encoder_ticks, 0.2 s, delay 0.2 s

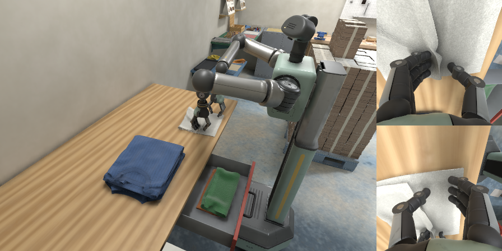R joints 105 23 -116 116 -67 5 0, 439 -88 893, 0 -1 -100, -100 -1 0, 36, tips 0 -28 144, 23 26 147, 0 26 147, -23 27 147. L joints 102 27 -114 110 -69 5 166, 472 115 884, -1 0 -100, -99 10 1, 33, tips 0 26 145, 23 -24 146, 0 -24 146, -23 -25 146. Torso joints 724. Base. Camera 128 1176 1635, 31 -77 -55, -92 -39 3
3248,2305,733,3365,1287,2102,2050,36,0,-28,144,23,26,147,0,26,147,-23,27,147,3209,2352,751,3296,1260,2100,3932,33,0,26,145,23,-24,146,0,-24,146,-23,-25,146,724,0,0,2048

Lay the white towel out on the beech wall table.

3249,2305,733,3364,1286,2103,2050,36,0,-28,145,23,25,147,0,25,147,-23,27,147,3207,2349,750,3284,1260,2105,3923,27,0,22,144,23,-22,146,0,-20,146,-23,-21,146,724,0,0,2048
